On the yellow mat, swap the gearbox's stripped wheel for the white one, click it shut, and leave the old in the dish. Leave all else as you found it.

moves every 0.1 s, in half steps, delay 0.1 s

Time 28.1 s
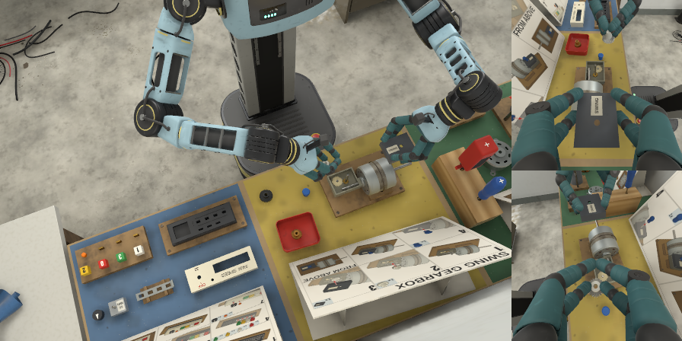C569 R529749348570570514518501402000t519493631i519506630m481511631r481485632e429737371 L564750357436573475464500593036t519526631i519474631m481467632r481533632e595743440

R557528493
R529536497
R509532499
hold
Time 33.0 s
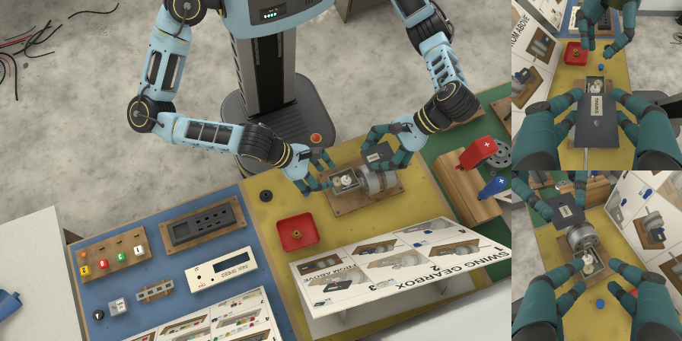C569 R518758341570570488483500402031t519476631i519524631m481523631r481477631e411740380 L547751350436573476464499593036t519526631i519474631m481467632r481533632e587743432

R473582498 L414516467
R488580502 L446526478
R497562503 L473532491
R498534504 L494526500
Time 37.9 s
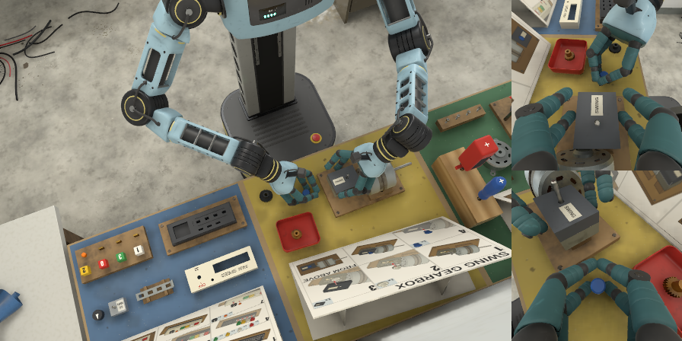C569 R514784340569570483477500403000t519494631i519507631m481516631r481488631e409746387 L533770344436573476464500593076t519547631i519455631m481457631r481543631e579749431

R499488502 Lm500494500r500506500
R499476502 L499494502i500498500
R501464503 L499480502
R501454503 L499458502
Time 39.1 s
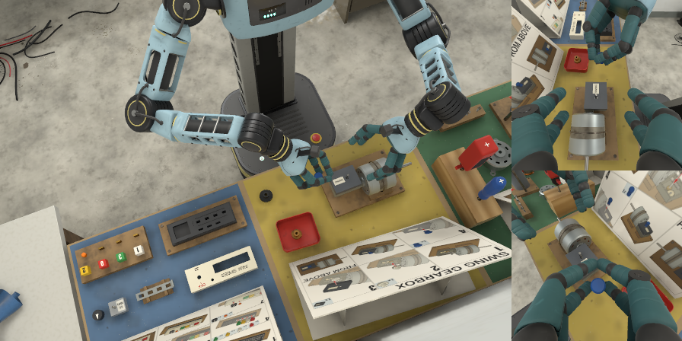C569 R524753342568570479470500405000t519494631i519507631m481516631r481488631e419740377 L551747352436573475464500593082t519549631i519451631m481451631r481549631e590742434

R599498521500520500500 L616468549e563470543
R579514519500516500500 L606470547e560466539
R547526513 L584474538
R521534506 L558480528
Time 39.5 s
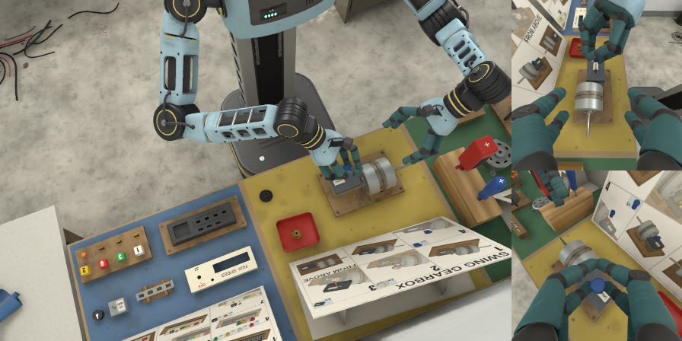C569 R539754345565571473461500408000t519494631i519507631m481516631r481488631e433743375 L570742360436573475464500593082t519549631i519451631m481451631r481549631e600738441

R504526502 L531486515501500498500e520482510
R497516501 L512494507
R497506501498500499500
hold
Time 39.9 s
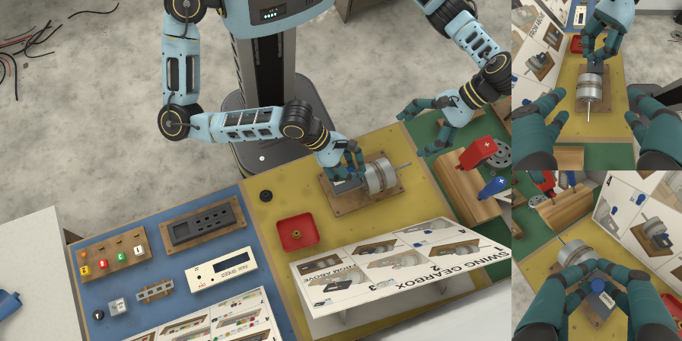C569 R540757345565571472460500408000t519494631i519507631m481516631r481488631e433744376 L574740361436573475464500593082t519549631i519451631m481451631r481549631e602736443

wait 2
R497498501
hold
R495496502 L496498500
hold
R495498502
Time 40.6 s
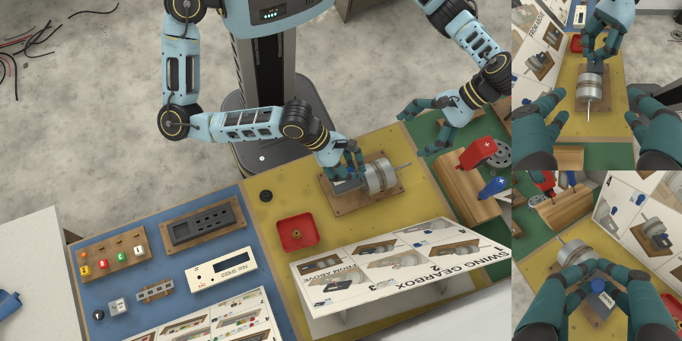C569 R539757345565570472460500408000t519494631i519507631m481516631r481488631e433744376 L574740361436573475464500593082t519549631i519451631m481451631r481549631e602736443

hold
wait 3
R499504502
R499510502
R499516502
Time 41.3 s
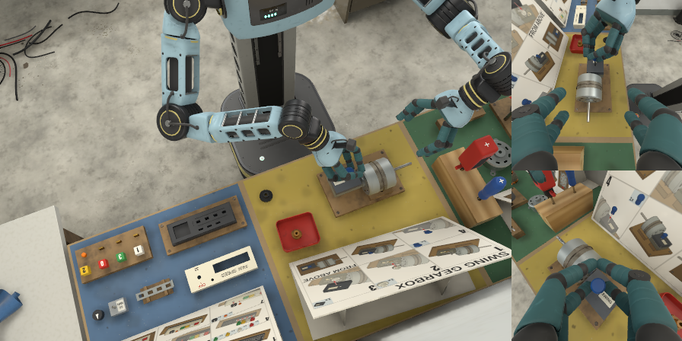C569 R539758345565570472460500408000t519494631i519507631m481516631r481488631e433745376 L573740361436573475464500593082t519549631i519451631m481451631r481549631e602736442

R497520501
R497522501
R497520503
R497514501
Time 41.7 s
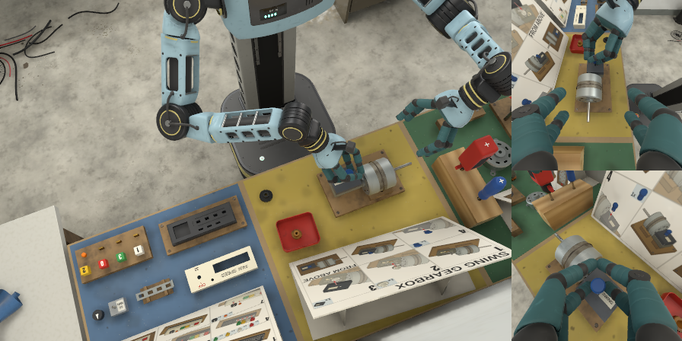C569 R539762345565570472460500408000t519494631i519507631m481516631r481488631e432746377 L573740361436573475464500593082t519549631i519451631m481451631r481549631e602736442

hold
hold
hold
Rt500500499i500498499m500495498r500505498
Rt500494500i500504500m500499499r500500499
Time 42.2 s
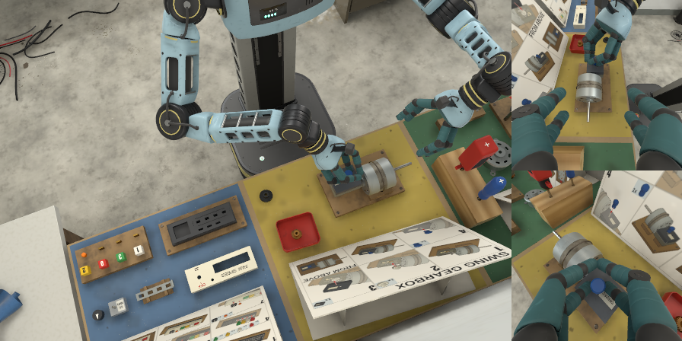C569 R539762345565570472460500408000t519494631i519507631m481516631r481487631e432746377 L573740361436573475464500593082t519549631i519451631m481451631r481549631e602736442

Rt500488501i500511501m500504500r500494500
Rt500487501i500514501m500505500r500492500
Rm500505500r500492499
Ri500506500m500503500r500495500
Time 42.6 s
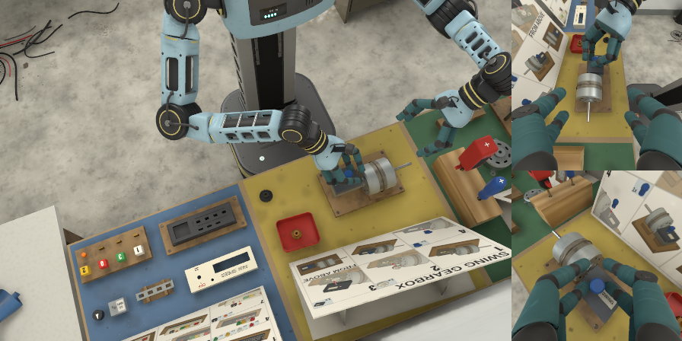C569 R539763345565570472460500408022t519481631i519519631m481520631r481481631e432746377 L573740361436573475464500593082t519549631i519451631m481451631r481549631e602736442

Rr500498500
hold
R499492502
R499478502
R499468502e510496496
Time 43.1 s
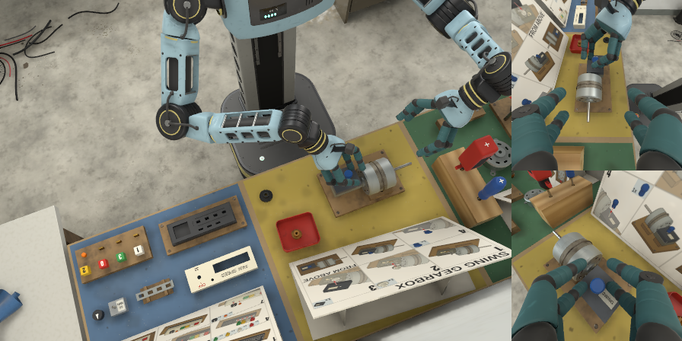C569 R539762345565570472460500408026t519479631i519521631m481521631r481478631e432746377 L573740361436573475464500593082t519549631i519451631m481451631r481549631e602736442

R499464502
R497470501t500506500i500494500m500495500r500505500
R493478501
Rt500506500i500494500m500495500r500505500
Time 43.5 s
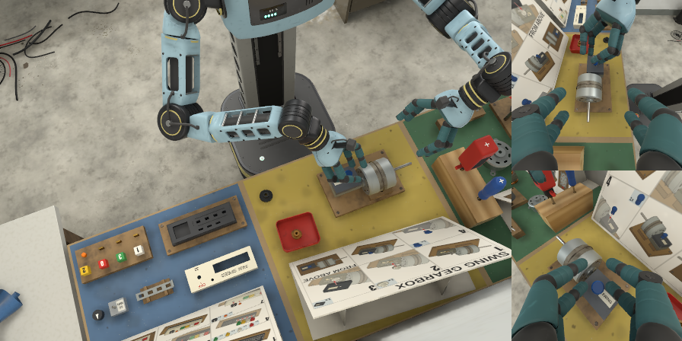C569 R539756345565570472460500408018t519483631i519518631m481518631r481481631e433745376 L573740361436573475464500593082t519549631i519451631m481451631r481549631e602736443

R494494500t500506500i500494500m500495500r500505500
Rt500506500i500494500m500495500r500505500
Rt500506500i500494500m500495500r500505500
Rt500506500i500494500m500495500r500505500
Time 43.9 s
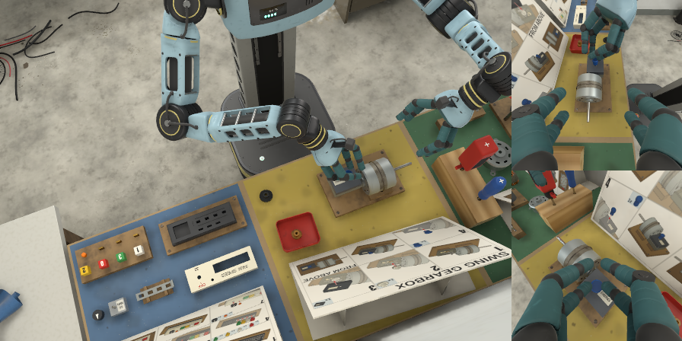C569 R538756345565570472460500408004t519490631i519511631m481513631r481487631e432744376 L573740361436573475464500593082t519549631i519451631m481451631r481549631e602736443

Rt500505500i500494500m500495500r500505500
R499502502i500495500m500495500r500505500
R499508502m500495500r500505500
R499512502t500502499i500497499m500499500r500501500
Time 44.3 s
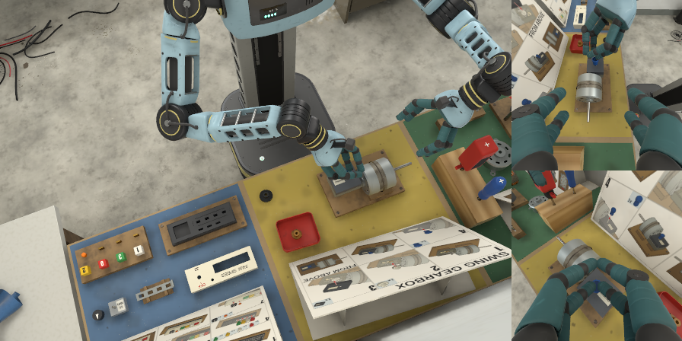C569 R538756345565570472460500408000t519494632i519507632m481507631r481492631e432744376 L573740361436573475464500593082t519549631i519451631m481451631r481549631e602736443

R497516501t500506498i500492497m500496498r500505498
R497516503m500496498
R497522501t500506498m500495498r500505498
R497524501
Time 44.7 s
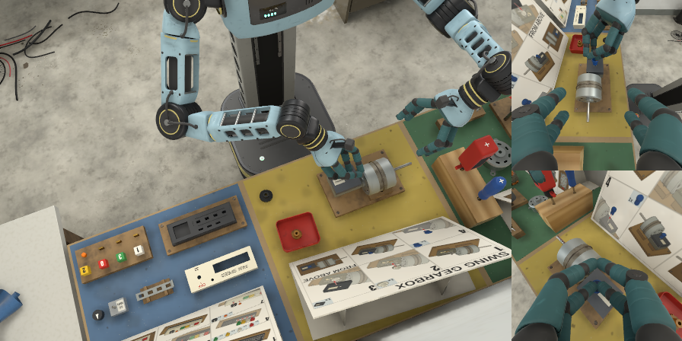C569 R539757345566570471460499408000t519495632i519507632m481508631r481493631e432745376 L573740362436573475464500593082t519549631i519451631m481451631r481549631e602736443

hold
Rt500504497
Ri500493496
Rt500504498
Rt500504498i500494497
R496520498 L498500499
R496506500t500504498
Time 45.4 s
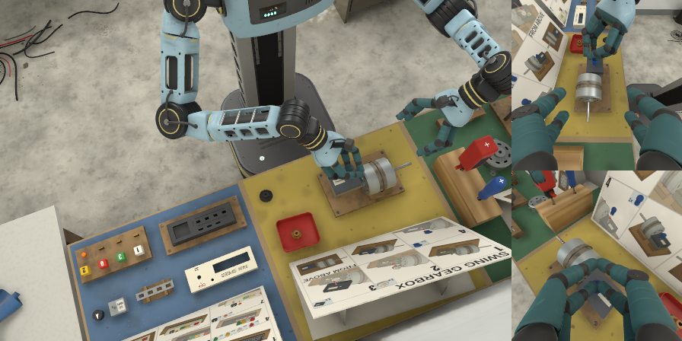C569 R539757345566569471460499408000t519495631i519507631m481508631r481493631e432745376 L573740362436573475464500593082t519549631i519451631m481451631r481549631e602736442

R496488500t500503498
R495460502i500495497
R489434506t500503499r500503499
R464426524t500495500i500503499m500503500r500496500
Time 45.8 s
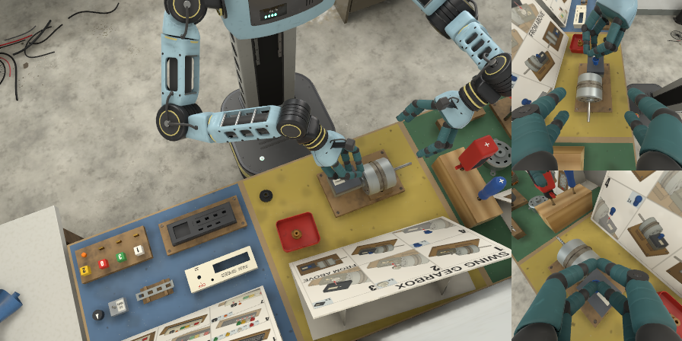C569 R538752345565570472460500408000t519494631i519507631m481507631r481494631e432743375 L573740361436573475464500593082t519549631i519451631m481451631r481549631e602736442

R436438541t500481501i500518501m500517501r500483501
R414452553t500473500i500527500m500525500r500475500
R405462558t500477500i500524500m500523500r500478500e421492520
R406468557e421490524
